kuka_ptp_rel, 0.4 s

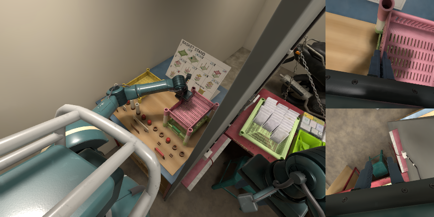R joints 132 41 -93 104 -52 106 -113, 359 -162 471, 0 0 -100, 0 100 0, 32. L joints 61 42 -53 80 -129 81 37, 623 306 176, 42 5 -91, 15 -99 2, 3. Torso joints 467. Base. Camera 140 -69 897, 37 44 -82, 81 -59 5

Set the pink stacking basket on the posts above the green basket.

L: PTP_REL {A1 -0.02, A2 -0.09, A3 -0.14, A4 -0.02, A5 -0.25, A6 0.04, A7 0.11}
L: GRIP(31.6)
